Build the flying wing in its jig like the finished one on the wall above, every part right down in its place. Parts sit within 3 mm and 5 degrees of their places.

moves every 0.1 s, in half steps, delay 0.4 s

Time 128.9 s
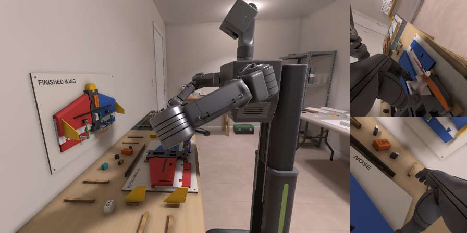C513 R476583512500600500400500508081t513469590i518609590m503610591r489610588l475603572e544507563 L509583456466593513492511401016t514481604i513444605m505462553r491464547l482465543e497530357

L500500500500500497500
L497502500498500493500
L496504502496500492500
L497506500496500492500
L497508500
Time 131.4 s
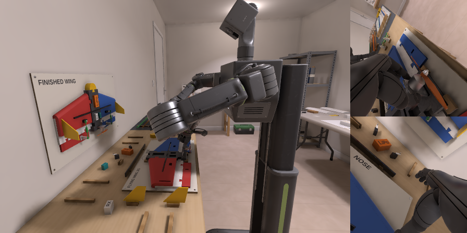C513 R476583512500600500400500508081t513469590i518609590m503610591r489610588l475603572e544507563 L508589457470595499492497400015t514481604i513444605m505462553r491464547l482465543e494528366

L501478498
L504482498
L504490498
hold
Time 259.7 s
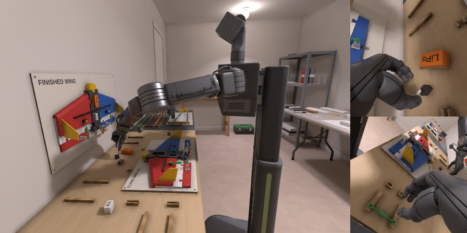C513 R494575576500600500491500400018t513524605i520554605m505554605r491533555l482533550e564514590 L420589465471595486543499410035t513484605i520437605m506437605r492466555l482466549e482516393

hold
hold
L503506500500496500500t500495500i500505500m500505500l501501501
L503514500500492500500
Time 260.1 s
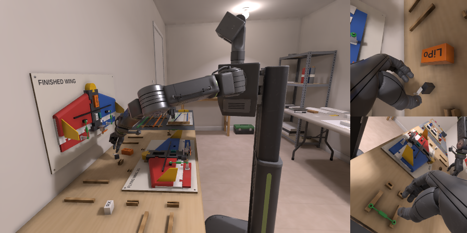C513 R494575576500600500491500400018t513524605i520554605m505554605r491533555l482533550e564514590 L418591465469594484545500411035t513484605i520437605m506437605r492466555l482466549e481518396

L503526500500490500500t500495500i500506500m500506500
L503534500500490500500t500495500i500506500m500506500
L501536498t500496500i500506500m500506500
L501532498t500496500i500506500m500506500
L501520498t500496500i500506500m500506500
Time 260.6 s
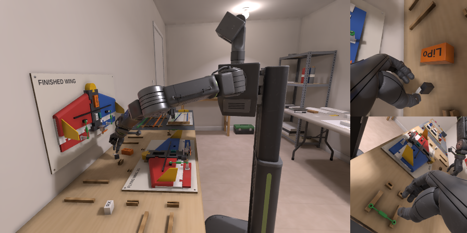C513 R494575576500600500491500400018t513524605i520554605m505554605r491533555l482533550e564514590 L418593465470594484547500412027t513480605i520441606m506441606r492467556l482467550e481519396

Lt500495500i500506500m500506500
L504502498t500495500i500506500m500506500
Lt500497500i500506500m500506500
Lt500496499i499502499m500502499
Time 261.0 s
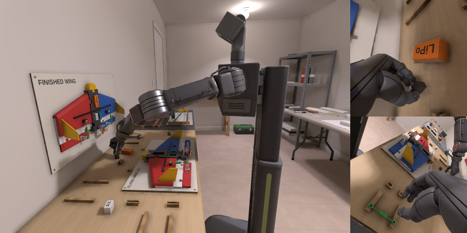C513 R494575576500600500491500400018t513524605i520554605m505554605r491533555l482533550e564514590 L418598465471594483550500414016t513476605i520448606m506448606r492467556l482467550e482523398

Lt501492497i499503498m499502498r500500498l500500498
Li499502498
Lt501490497i500505498m499505498r500500497
L501490498t501491498i499506499l500500498
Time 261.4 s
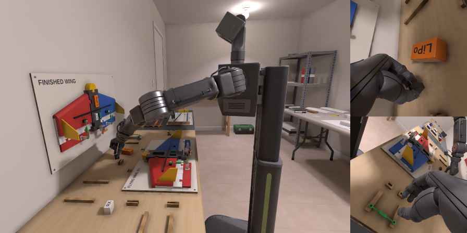C513 R494575576500600500491500400018t513524605i520554605m505554605r491533555l482533550e564514590 L418599465471594483550500413009t513474605i520453606m506453607r492467556l482467550e482523398

L503474500
L503454500m500505498r500500498l500500498
L507436500502502501500
L522428501504508501500
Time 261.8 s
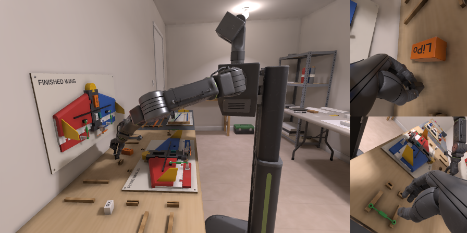C513 R494575576500600500491500400018t513524605i520554605m505554605r491533555l482533550e564514590 L418599465471594483550500413008t513473604i520452605m505452606r492467553l482467548e482523398

L546432505508518499500e507462460
L570448510515528496500r500499499l500499499e512468454
L586470515516534495500
L592486517519540494500
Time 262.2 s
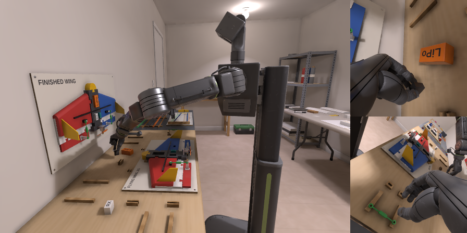C513 R494575576500600500491500400018t513524605i520554605m505554605r491533555l482533550e564514590 L418592465470594483550500413008t513473605i520453606m505453606r492467551l482467546e482521396

L592496517518542493500
L590498517516544492500
L585500516513546492500
L581500516513546492500
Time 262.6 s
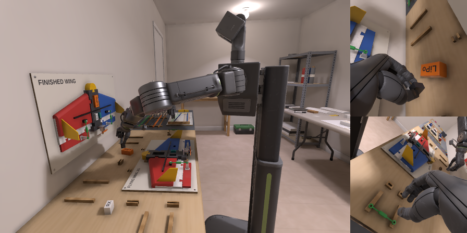C513 R494575576500600500491500400018t513524605i520554605m505554605r491533555l482533550e564514590 L429584467470595495536506407008t513473605i520453606m505453606r492466550l482466545e484515389

L576502515510546493500
L574500515510548493500
L569500514508548493500
L565498514508548493500
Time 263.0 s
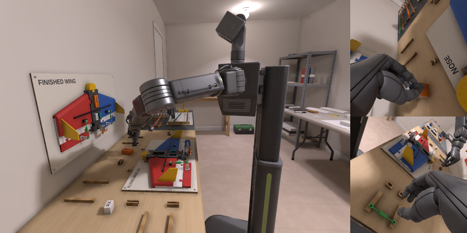C513 R494575576500600500491500400018t513524605i520554605m505554605r491533555l482533550e564514590 L443584471474596510512513402008t513473605i520453606m505453606r492466550l482466545e486513383

L562500514505548494500
L558500513505548494500
L556498512504548495500e495522516
L552498511504548495500e492516521
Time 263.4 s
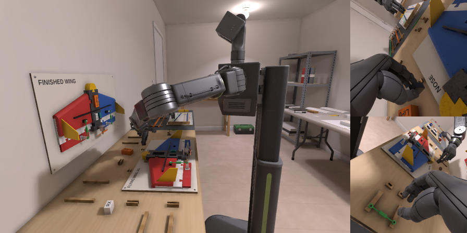C513 R494575576500600500491500400018t513524605i520554605m505554605r491533555l482533550e564514590 L455584474482596520486518403008t513473605i520453606m505453606r492466550l482466545e488516381

L552498511502548497500
L549498512502548497500
L547500510501548498500
L544500511501548498500
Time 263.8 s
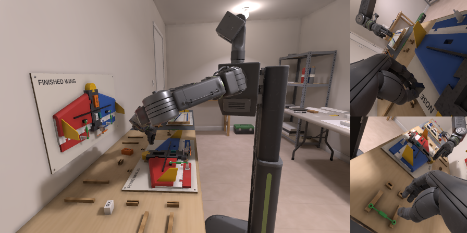C513 R494575576500600500491500400018t513524605i520554605m505554605r491533555l482533550e564514590 L465584476491596526461521410008t513473605i520453606m505453606r492466550l482466545e488522382

L544500508498548499500
L541500508498548499500
L541498508500548500500e484506545
L540498510500548500500e484500545
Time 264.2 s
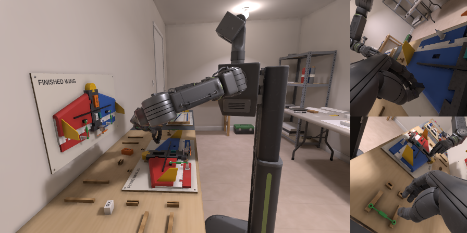C513 R494575576500600500491500400018t513524605i520554605m505554605r491533555l482533550e564514590 L473584478500596529438523425008t513473605i520453606m505453606r492466550l482466545e487524385

L540498510500548500500
L540500510500548500500
L541500508500548500500
L538500509500546500500
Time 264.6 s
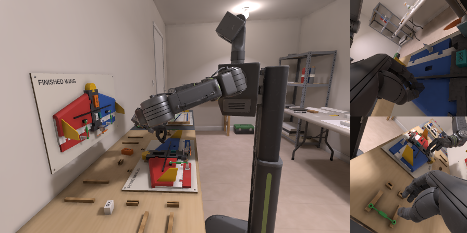C513 R494575576500600500491500400018t513524605i520554605m505554605r491533555l482533550e564514590 L480584480508596527420523444008t513473605i520453606m505453606r492466550l482466545e485526392

L535498506500542500500e487496550
L532500507500538500500e486486549
L531502506499534502500e486478549
L528508506499532502500e487478550
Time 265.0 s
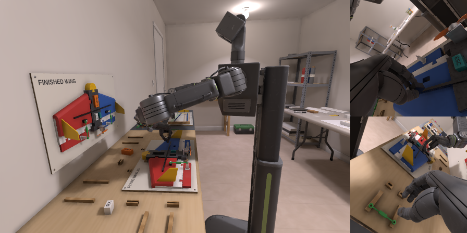C513 R494575576500600500491500400018t513524605i520554605m505554605r491533555l482533550e564514590 L487584482515596524408523468008t513473605i520453606m505453606r492466550l482466545e482526399

L528514506500532500500e489478552
L524520505500528500500e492488551
L518528503500520500500e495494544
L510526500
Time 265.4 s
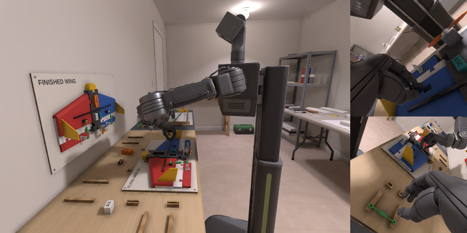C513 R494575576500600500491500400018t513524605i520554605m505554605r491533555l482533550e564514590 L491584483520596521403523487008t513473605i520453606m505453606r492466550l482466545e480525407

L507516498500504500500
L504506498500502500500
hold
hold
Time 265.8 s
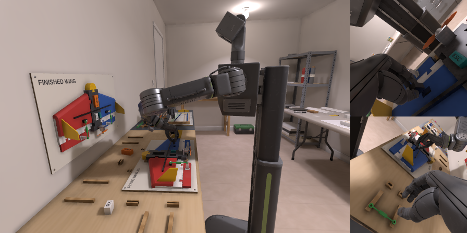C513 R494575576500600500491500400018t513524605i520554605m505554605r491533555l482533550e564514590 L495588484523596517403523504008t513473605i520453606m505453606r492466550l482466545e479522414

hold
L500500497498502499500
L500500497496502499500e498492516
L497500498494504498500e498488523
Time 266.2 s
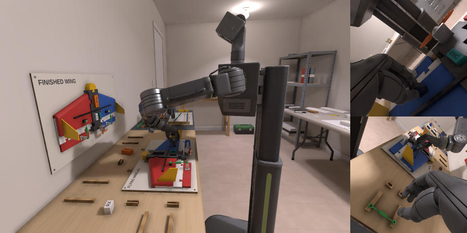C513 R494575576500600500491500400018t513524605i520554605m505554605r491533555l482533550e564514590 L496590484523596516403523505008t513473605i520453606m505453606r492466550l482466545e479522416

L497500498494504498500
L498500499
L500504497
L502506497
L502508497t500491498i499506498m500504499r500499499
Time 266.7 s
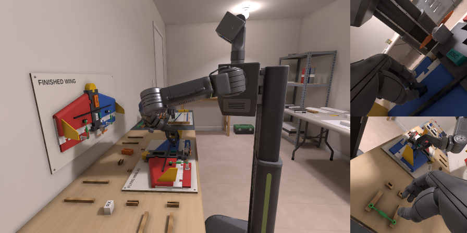C513 R494575576500600500491500400018t513524605i520554605m505554605r491533555l482533550e564514590 L496590484524596514403523506008t513473605i520453606m505453606r492466550l482466545e478521418

L500506500e500500510
L499502502502500501500
L501500498510500513500
L506502495520500523500
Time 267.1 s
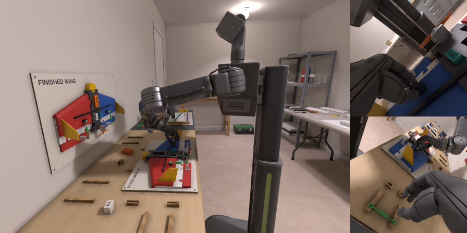C513 R494575576500600500491500400018t513524605i520554605m505554605r491533555l482533550e564514590 L495590484525596512403524506008t513473605i520453606m505453606r492466550l482466545e478521419

L511504488528500533500
L512506487529500534500
L510508490521500526500
L508510493
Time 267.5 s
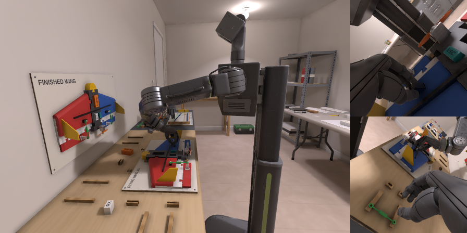C513 R494575576500600500491500400018t513524605i520554605m505554605r491533555l482533550e564514590 L495591484524596513403523507008t512474605i520454606m506453607r492465549l482466545e478521420

L502508497
L501504498502500501500
hold
hold
